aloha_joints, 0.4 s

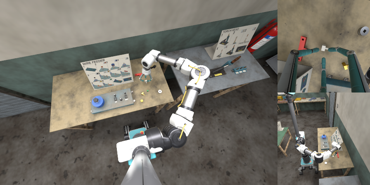R joints 113 44 -118 89 -77 75 57, 582 -203 61, 0 0 -100, -96 28 0, 37, tips 0 -25 200, 22 12 200, -22 12 199. Torso joints 275. Base. Camera 120 -21 974, 35 -8 -93, -24 -97 0
[1.976, 0.768, -2.051, 1.555, -1.347, 1.317, 0.994, 0.21, 0.000, -0.025, 0.200, 0.022, 0.012, 0.200, -0.022, 0.012, 0.199, 0.275, 0.000, 0.000, 0.000]

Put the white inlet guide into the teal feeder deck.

[1.949, 0.777, -2.060, 1.549, -1.364, 1.289, 1.009, 0.22, 0.000, -0.025, 0.199, 0.022, 0.013, 0.199, -0.022, 0.012, 0.199, 0.275, 0.000, 0.000, 0.000]
